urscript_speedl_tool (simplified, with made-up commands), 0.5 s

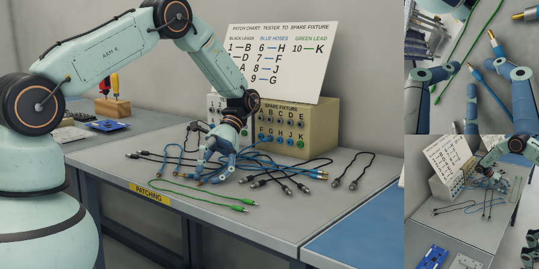R -8 391 1057, -47 62 -63, 37 78 50, 43, tips 0 -28 147, 29 13 148, -24 14 146. Base. Camera 415, -1 26 97, 100 4 0

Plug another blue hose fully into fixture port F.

speedl(in_tool([0.023, -0.007, -0.005, 0.00, 0.00, 0.00]), a=5)
rq_move(149)
set_thumb([0.000, 0.000, 0.000])
set_index([-0.007, 0.005, -0.001])
set_middle([0.000, 0.000, 0.000])
set_base([0.000, 0.000, 0.000])
